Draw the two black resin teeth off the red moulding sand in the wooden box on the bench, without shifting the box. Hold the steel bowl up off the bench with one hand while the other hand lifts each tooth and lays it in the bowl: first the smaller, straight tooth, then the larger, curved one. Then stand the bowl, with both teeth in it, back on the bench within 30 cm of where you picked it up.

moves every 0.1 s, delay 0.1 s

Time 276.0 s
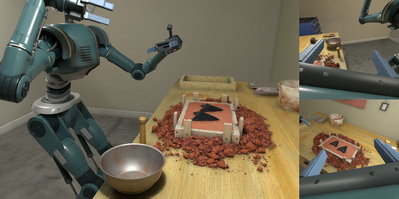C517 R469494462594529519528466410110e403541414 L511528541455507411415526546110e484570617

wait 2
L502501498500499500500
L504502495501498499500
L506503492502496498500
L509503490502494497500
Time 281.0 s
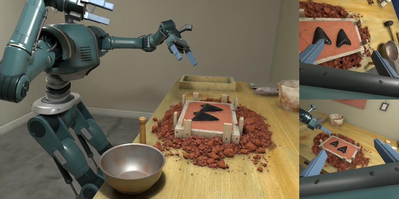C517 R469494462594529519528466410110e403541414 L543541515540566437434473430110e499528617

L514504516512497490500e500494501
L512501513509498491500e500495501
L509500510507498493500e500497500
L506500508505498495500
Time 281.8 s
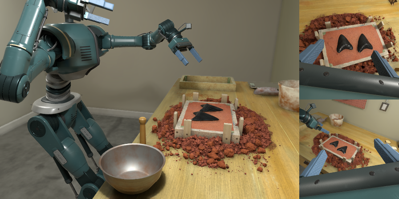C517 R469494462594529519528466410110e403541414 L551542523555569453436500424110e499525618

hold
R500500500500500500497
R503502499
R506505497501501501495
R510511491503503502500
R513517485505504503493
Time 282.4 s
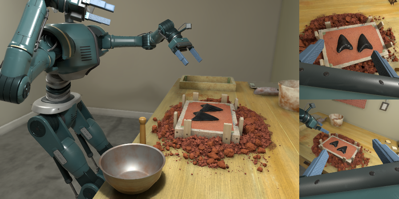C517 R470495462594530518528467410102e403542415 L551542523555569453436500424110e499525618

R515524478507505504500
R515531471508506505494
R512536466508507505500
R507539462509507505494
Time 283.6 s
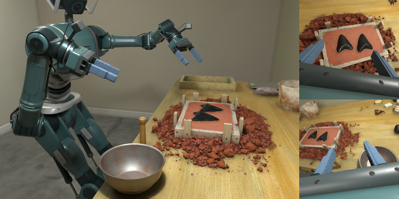C517 R477539418589546506504506400064e400579435 L551542523555569453436500424110e499525618

R495538458508508505500
R496538459508507505495
R496538459509507506500
R495538459509508506493e500498497
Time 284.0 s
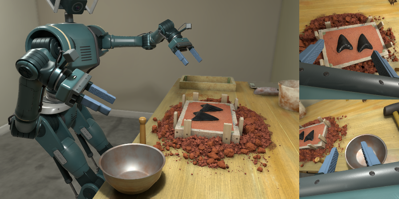C517 R475558398585553503491520402053e396580437 L551542523555569453436500424110e499525618

R496539460509508506500e503498496
R498538463508507505500
R500534467507507505500
R500527473506506504500
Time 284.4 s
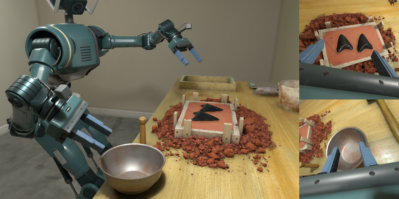C517 R474573384580559502481530407046e397579436 L551542523555569453436500424110e499525618

R501520482504504503500
R501513488503503502500
R501507494
hold
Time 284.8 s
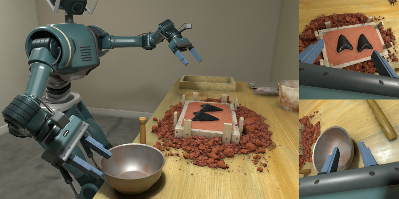C517 R474582375577563502473536411046e398577433 L551542523555569453436500424110e499525618

hold
hold
hold
R502503501500500500494
R505506502500500500482
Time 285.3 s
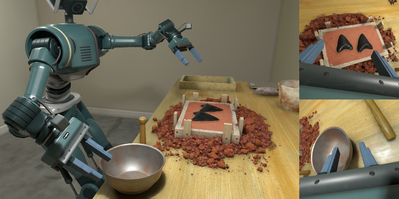C517 R475583375577563502473536411043e399577433 L551542523555569453436500424110e499525618

R510510503
R513514503500500500490
R517517503e511505506
R519518502
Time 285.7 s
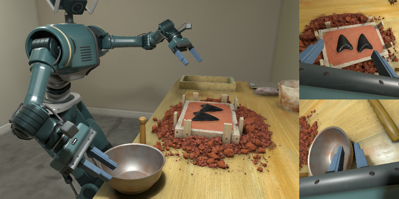C517 R479588376577563502473536411024e400578434 L551542523555569453436500424110e499525618

R518517502
R514513501
R509508500
R505505500
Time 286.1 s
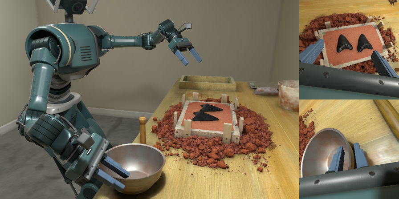C517 R486594377577563502473536411024e405579436 L551542523555569453436500424110e499525618

hold
hold
R501500500500500500476
hold
R500500500
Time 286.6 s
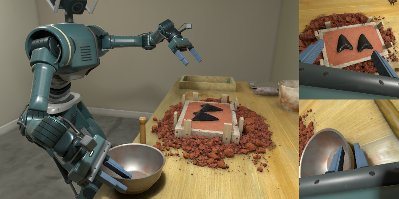C517 R487595377577563502473536411024e405579436 L551542523555569453436500424110e499525618

hold
hold
hold
hold
hold
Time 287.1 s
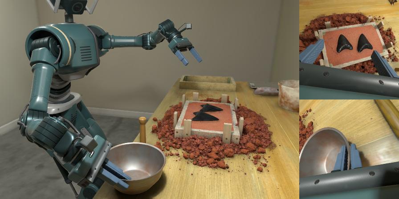C517 R487595377577563501473535411009e405579436 L551542523555569453436500424110e499525618

hold
R500496501 L501503499
R500491502 L502507498
R501483506500500500500 L504513497
R503475511499499500500 L506517495
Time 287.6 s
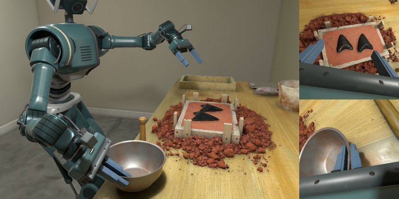C517 R487591378577564501473535410009e405579436 L552545522555569453436500424110e499526617

R505467517498498500500e501499499 L508524493
R506463524497497500500e503499499 L509528492500499500500
R508461531497496500500e503500500 L509530492
R510462538496496500500 L509530493
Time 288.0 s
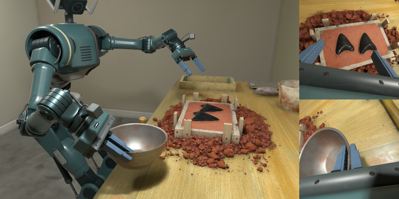C517 R490577387577564501476531408009e405579435 L555556519556569454436500423110e499532614

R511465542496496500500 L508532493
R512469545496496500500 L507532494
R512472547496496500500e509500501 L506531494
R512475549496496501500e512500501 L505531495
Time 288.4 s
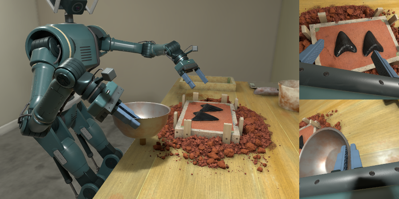C517 R495563406577564501481524405009e407579435 L558570516556569454436500423110e499538611

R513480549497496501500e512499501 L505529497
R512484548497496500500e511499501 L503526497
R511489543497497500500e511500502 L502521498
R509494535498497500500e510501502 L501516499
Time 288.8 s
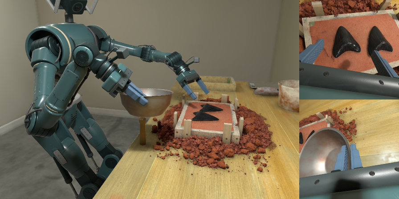C517 R499556426576565500485518403009e412578436 L560581515556569454436500423110e498543608

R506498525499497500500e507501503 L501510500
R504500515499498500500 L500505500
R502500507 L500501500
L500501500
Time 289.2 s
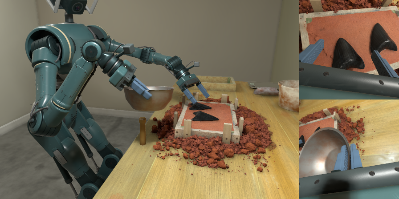C517 R501555434576565501488515402009e414578437 L560584515556569454436500423110e497545608

hold
hold
L495497502502499502500
L490495505503498503500
L485495508504497504500
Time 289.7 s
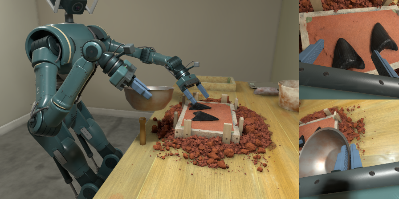C517 R501555434576565501488516402009e414578437 L559584515555570455437500423110e498544608

L482498510504497506500
L482501508504497506500
L486503506503498504500
L492502503502499502500
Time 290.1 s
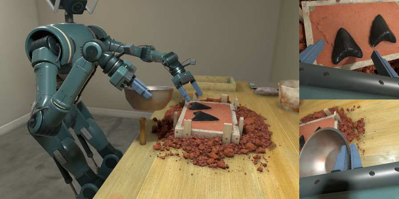C517 R501555434576565501488516402009e414578437 L552583518551577462440500420110e498543610

hold
L500500500
hold
hold
L501502499
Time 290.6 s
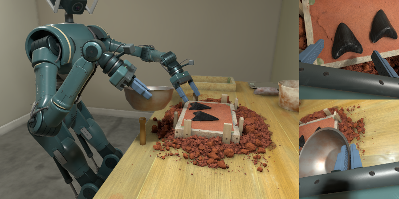C517 R501555434576565501488516402009e414578437 L551583519551578463441500420110e498543610

L502505498
L504509496500501500500
L506512495500501500496
L506515495500501500500
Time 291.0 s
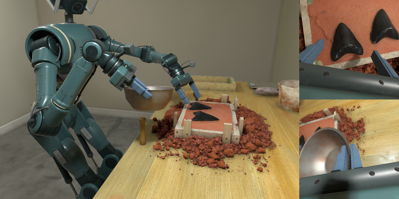C517 R501555434576565501488515402009e414578437 L552587518550578462440500420106e498544608

L506515497500501500497
L504512498
L501509499
L500506500
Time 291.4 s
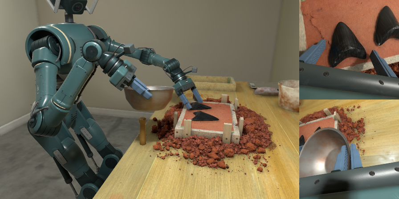C517 R501555434576565501488515402009e414578437 L554592517550578462439500421103e497546607

L500504500
hold
hold
L501501500500500500492
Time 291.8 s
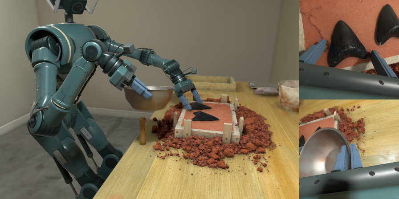C517 R501555434576565501488515402009e414578437 L554593517550578462439500421103e497547607

hold
hold
hold
L500500500500500500476
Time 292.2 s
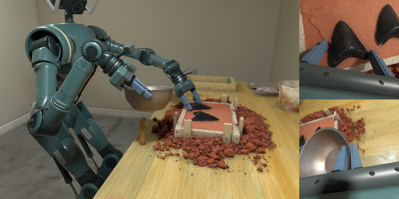C517 R501555434576565501488516402009e414578437 L554593517550578462439500421095e497547607

hold
R500500500
hold
hold
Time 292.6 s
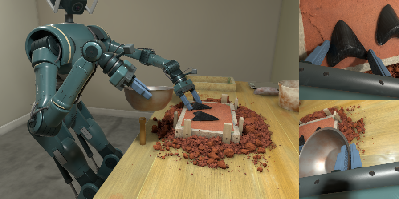C517 R501555434576565501488516402009e414578437 L554593517550578462439500421087e497547607

hold
L499495499
L497489498500501500500
L494477494500503500500
L490468490500506500500
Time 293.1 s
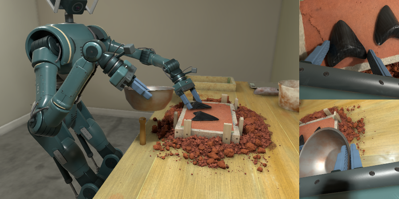C517 R501555434576565501488516402009e414578437 L553590516550578462438500421087e498545607

L483461483500511500500e505479498
L477458477500514500500
L472458473501516500500
L469461470501517501500
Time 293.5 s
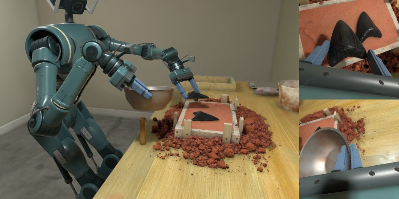C517 R501555434576565501488515402009e414578437 L545573508543578454426501432087e500536604

L467464468500517501500
L466467467500516500500
L464470465500517500500
L464472464500517500500
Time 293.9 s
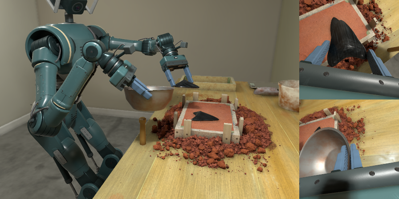C517 R501555434576565501488515402009e414578437 L531558494530579446412501453087e500529594

L464475464500516500500
L462477463500516500500
L461481461500517500500
L461486461500517500500
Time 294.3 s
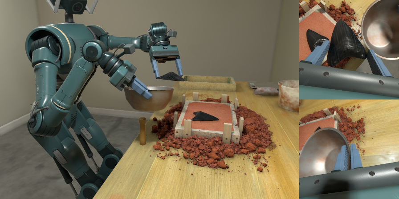C517 R501555434576565501488515402009e414578437 L518549480517579441404500473087e498525584

L464496462500516500500
L468506464500514500500
L477516472500510500500
L485522480500506500500
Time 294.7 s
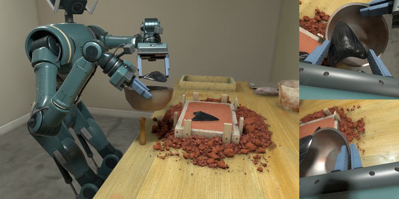C517 R501555434576565501488515402009e414578437 L503547464503579439400500496087e493523569

L494520489
L499513495
L500507499
hold
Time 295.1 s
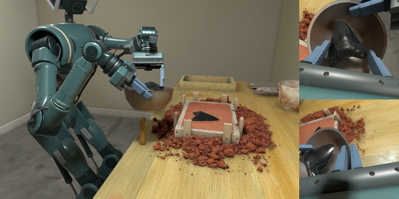C517 R501555434576565501488516402009e414578437 L499555458499579439400500502087e490527564

hold
hold
L500499500500501500500
hold
L500502499
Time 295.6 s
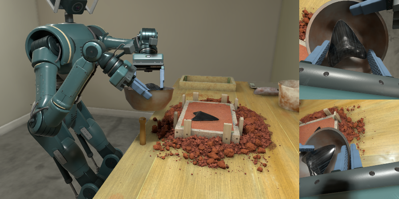C517 R501555434576565501488516402009e414578437 L499555458499579439400500502087e490527564

L501506499
L502511498
L502514496
L502515496
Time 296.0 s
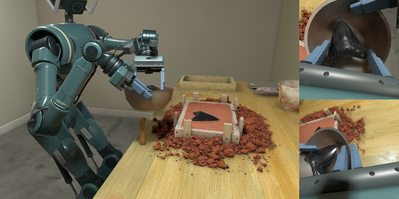C517 R501555434576565501488516402009e414578437 L499559457499579439400500502087e490529563

L501513497
L500509498
L500505499500500500510
L500502500500500500508
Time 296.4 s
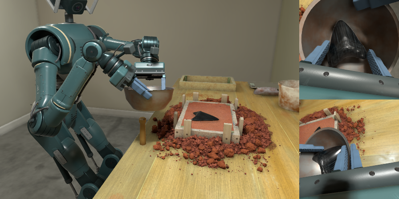C517 R501555434576565501488516402009e414578437 L500564455499579439400500502087e489531562

hold
hold
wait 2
L500497501
L500493502
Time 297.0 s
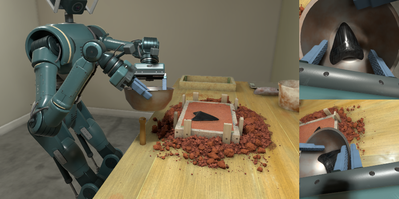C517 R501555434576565501488515402009e414578437 L500564455499579439400500502095e489531562

L500486503
L501478505500499500500
L503469508499497500500
L506462512499495500504
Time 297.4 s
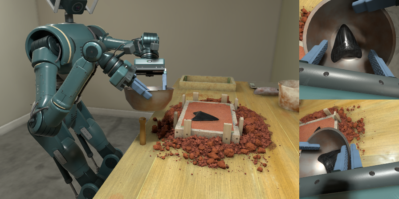C517 R501555434576565501488515402009e414578437 L500558457499579439400500502095e490528563

L513460515499492500500
L521463519499489500506
L530472522498486499500
L537484524498485499500
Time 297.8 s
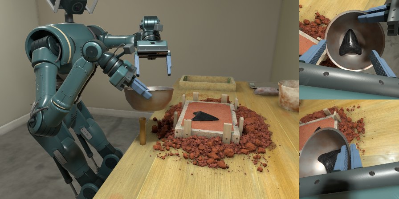C517 R501555434576565501488515402009e414578437 L505542463506578438400500490101e493520569

L541500524498484499500
L544512524498483499504
L544524522498483499500
L542532520497484499500
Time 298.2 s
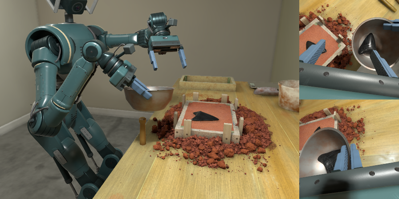C517 R501555434576565501488515402009e414578437 L525542475524576440407501464105e497520580

L538538517498484499500
L534542515498483499504
L529545513498483498500
L525547512498484498500
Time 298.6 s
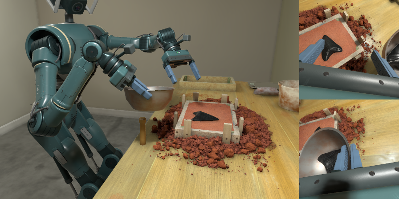C517 R501555434576565501488515402009e414578437 L540559482540574445418501442109e498529584

L520546509498486499500
L516544507498487499500
L510537504498490499500
L506528503499493499500
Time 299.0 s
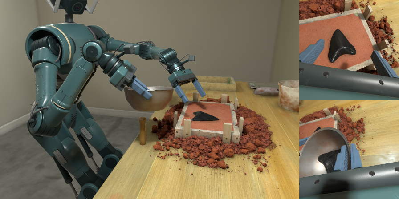C517 R501555434576565501488515402009e414578437 L548576485550572452430500428109e497536584

L503519502500496500500
L501510500
L501504500
L500501500
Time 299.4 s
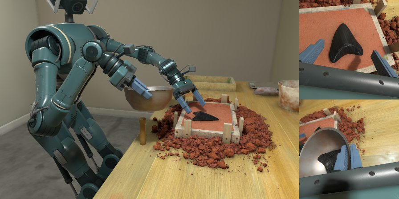C517 R501555434576565501488515402009e414578437 L550585486554571454435500424109e496541582

hold
hold
L501501499
L502503499
L503507498
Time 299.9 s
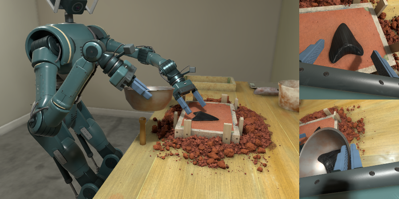C517 R501555434576565501488515402009e414578437 L550585486554571454435500424109e496541582

L505510497
L505512496
L505512497
L504510498500501500500
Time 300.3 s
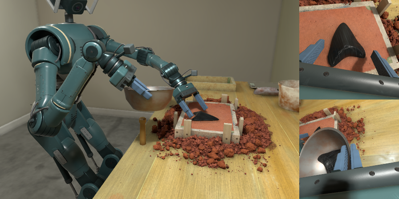C517 R501555434576565501488515402009e414578437 L552590485553571454435500424109e494543579

L502508499
L500506499
hold
L500503500
